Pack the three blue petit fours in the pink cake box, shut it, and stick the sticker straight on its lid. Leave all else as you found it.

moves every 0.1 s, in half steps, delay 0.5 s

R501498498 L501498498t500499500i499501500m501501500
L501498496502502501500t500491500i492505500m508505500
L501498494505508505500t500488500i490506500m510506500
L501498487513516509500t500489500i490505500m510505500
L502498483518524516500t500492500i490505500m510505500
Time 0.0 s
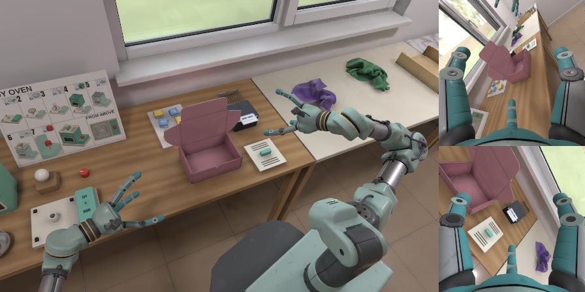C551 R565669421438550560558478578142t500418647i571541647m429541647e664670392 L458691353573507568565523427142t500582647i571459647m429459647e427683244

L503498477525530519500t500494500i490505500m510505500
L502498475528534522500t500495500i491506500m509506500
L502498475528536522500t500495500i491506500m509506500
L500500475528536524500t500493500i490506500m510506500
L500500475528536524500t500492500i490506500m510506500
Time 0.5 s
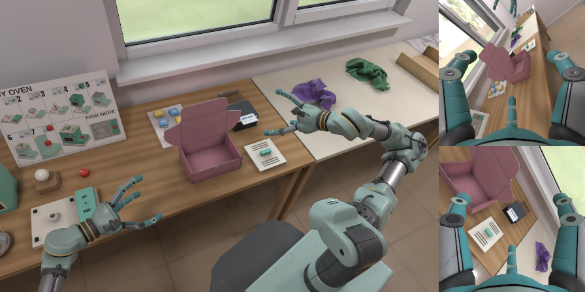C551 R565669421438550560558478578142t500418647i571541647m429541647e664670392 L458691352576507564560528425122t500569647i560465647m440465647e427684246

L498500476530536524500t500491500i490506500m510506500
L499498478530538524500t500492500i490506500m510506500
L499498478530538522500t500492500i490506500m510506500
L501498477528538522500t500492500i495502500m505503500
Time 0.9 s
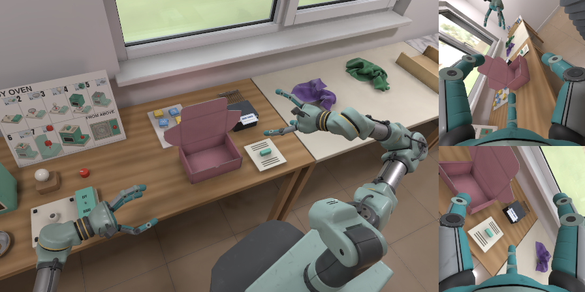C551 R564669421438550560558478578142t500418647i571541647m429541647e664670392 L459691348586508551542545421100t500562647i549472647m451472647e427684251

L499498478528536522500t500489500i496502500m504502500
L498498476530536522500t500488500
L498498476530538522500t500496499i492504498m508504498
L498496476530538522500t500487496i481511493m519511493
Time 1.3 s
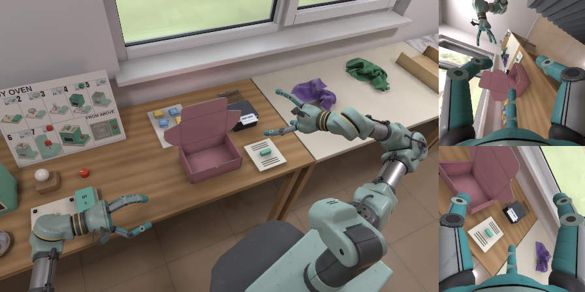C551 R565669421438550560558478578142t500418647i571541647m429541647e664670392 L458692344593513534520562424074t500552647i537479647m463479647e426683258

L498496476528538522500t500495499i495503499m505503499
L496496476530538522500t500499501i506497502m494497502
L496496476530538522500
L496496476530538522500t500502501
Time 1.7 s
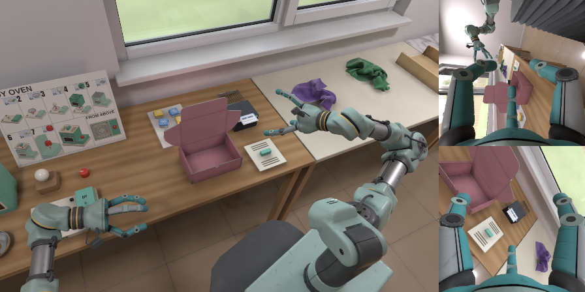C551 R565669421438550560558478578142t500418647i571541647m429541647e664670392 L458692341596520518497574433058t500539647i532482647m468482647e426681265

L494494477530538522500
L494494477527540520500m499499500
L492492477527540520500
L492492475527540520500
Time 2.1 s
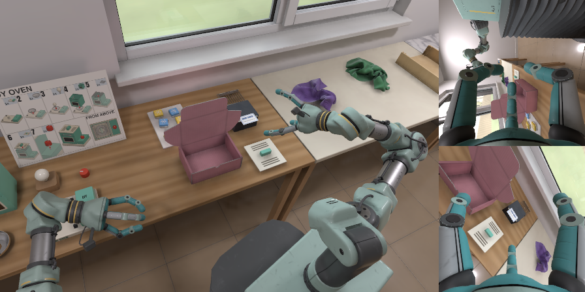C551 R565669421438550560558478578142t500418647i571541647m429541647e664670391 L457692337595530502475582448047t500534646i526485646m474485646e427677270

L490492476529540520500
L490492476529542518500
L488490476529542518500e510432516
L488490476527542518500e513424513
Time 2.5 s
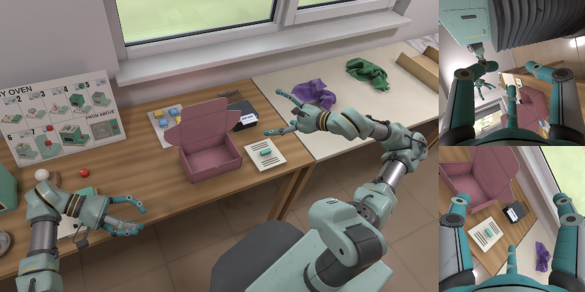C551 R565669421438550560558478578142t500418647i571541647m429541647e664670391 L456692333590541488457585468054t500535647i530482647m469483647e427671274

L486488477527542518500e515422511
L484488475526542516500e516426508
L482486476526542516500
L479486474526544516500
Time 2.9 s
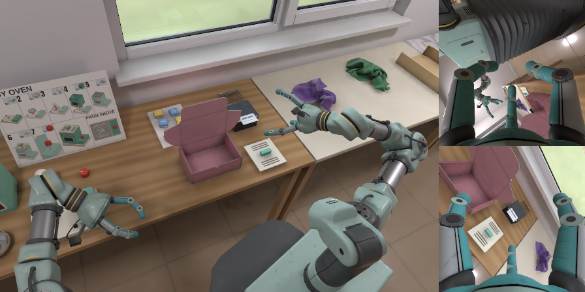C551 R565669421438550560558478578142t500418647i571541647m429541647e664670391 L454692329582553477444583492054t500535647i531482647m469482647e428662276

L478484476525544517500
L476484477524544515500
L474482477524544515500
L472480476522544515500
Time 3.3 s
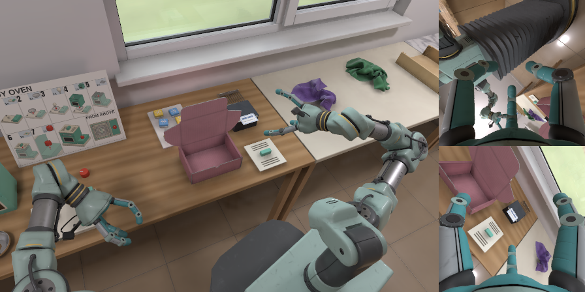C551 R565669421438550560558478578142t500418647i571541647m429541647e664670391 L451690326570564468438576518054t500535647i531482647m469482647e430650276

L470478476522546515500
L468476477522546513500
L468476477522546513500
L466476477520546514500
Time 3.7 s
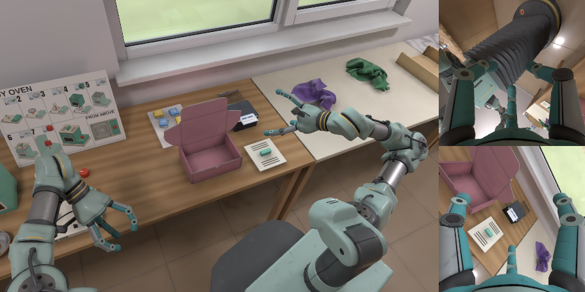C551 R565669421438550560558478578142t500418647i571541647m429541647e664670391 L447689322556574463439567542054t500535647i531482647m469482647e432642275

L466476477520546514500
L464474478520546514500
L464474478520548514500
L461472476520548514500
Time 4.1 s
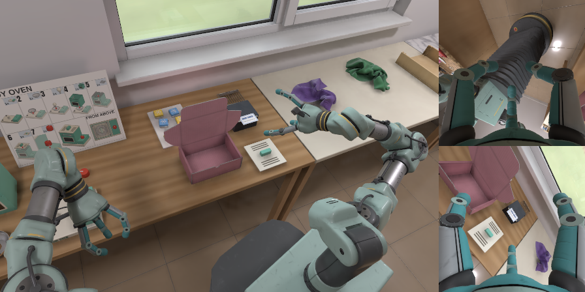C551 R565669421438550560558478578142t500418647i571541647m429541647e664670391 L442686319540583461447556564054t500535647i531482647m469482647e435635273

L461472476517548512500
L460470477517546512500
L460472477517546512500
L460472477518548514500e502494456
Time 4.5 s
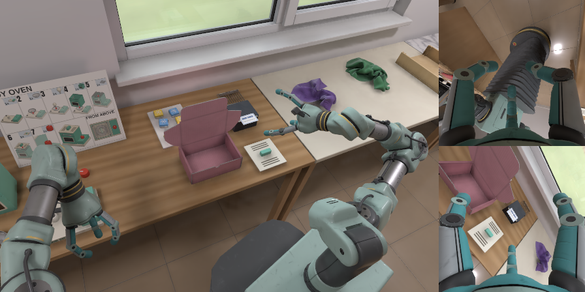C551 R565669421438550560558478578142t500418647i571541647m429541647e664670391 L436682316524589462462545581054t500535647i531482647m469482647e437630268

L460472477518548514500
L458470477518548514500
L458470477517548512500
L458470477517548512500
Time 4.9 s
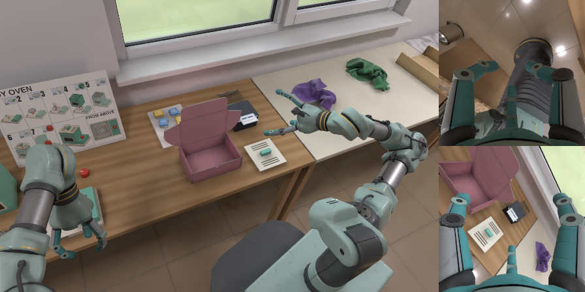C551 R565669421438550560558478578142t500418647i571541647m429541647e664670391 L429679313508594467482534592054t500535647i531482647m469482647e438626262

L460470477517548512500
L458470477516546515500
L458470477516546515500
L462474480513540513500
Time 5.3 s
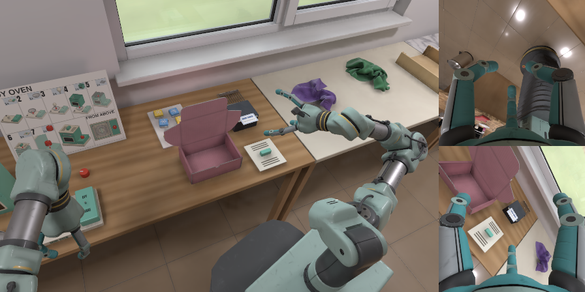C551 R565669421438550560558478578142t500418647i571541647m429541647e664670392 L422674310494597476504524597054t500535647i531482647m469482647e438625254

L471478482513534509500
L481484488508522506500
L490490492
hold
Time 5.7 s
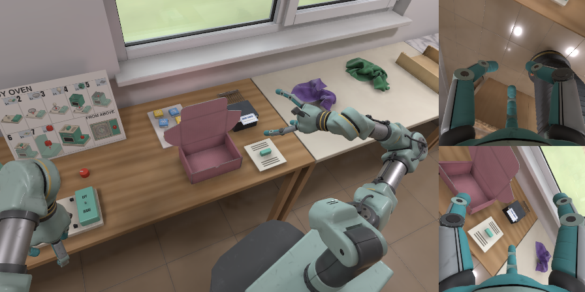C551 R565669421438550560558478578142t500418647i571541647m429541647e664670392 L415670307482598488528516595054t500535647i531482647m469482647e439626245

hold
hold
hold
hold
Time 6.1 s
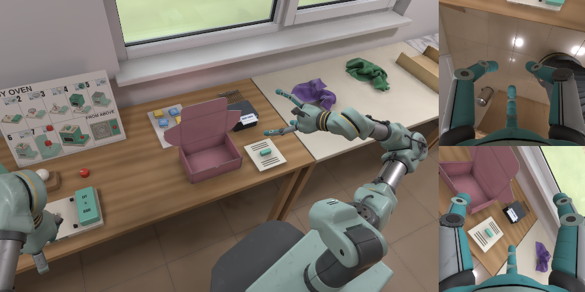C551 R565669421438550560558478578142t500418647i571541647m429541647e664670392 L410667305476597498543512589054t500535647i531482647m469482647e439628239

hold
L503496495
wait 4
B500500499
B501501494
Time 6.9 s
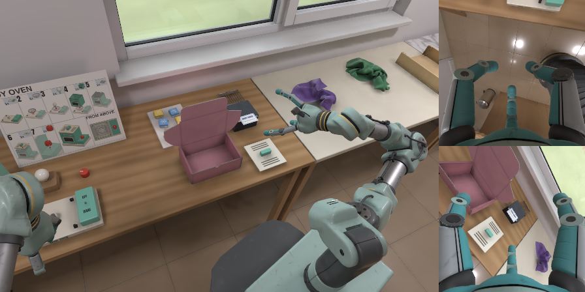C551 R565669421438550560558478578142t500418647i571541647m429541647e664670392 L410667304476597498544513589054t500535647i531482647m469482647e439628239

B504503485
B507504475
B509506465
B511507456
B514508447
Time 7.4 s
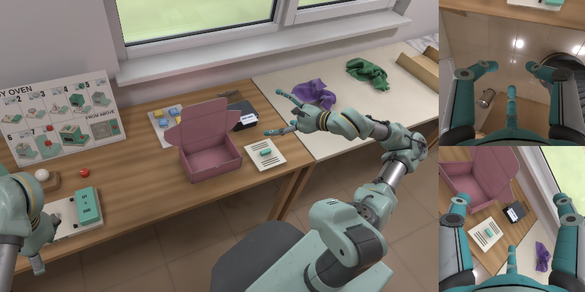C551 R565669421438550560558478578142t500418647i571541647m429541647e665670391 L410667305476597498544513589054t500535647i531482647m469482647e439628240

B516509440
B518511433
B519512428
B520512424
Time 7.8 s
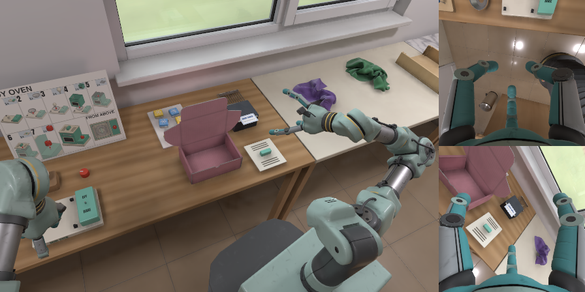C551 R573669422443550565565478573142t500418647i571541647m429541647e671670382 L409667319476597500552513585054t500535647i531482647m469482647e431628254

B521512421
B522512419
B522512418
B521512419
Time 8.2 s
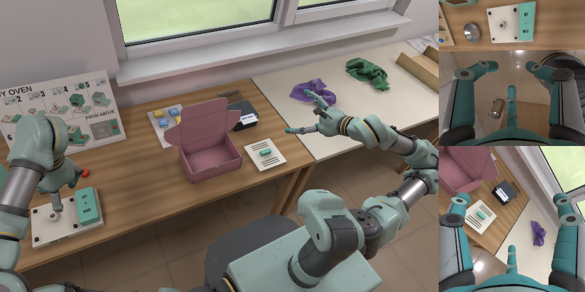C551 R591669421456550575577478560142t500418647i571541647m429541647e680670363 L411667350476597505566513574054t500535647i531482647m469482647e420628284

B521512421
B520512425
B518511430
B517510436
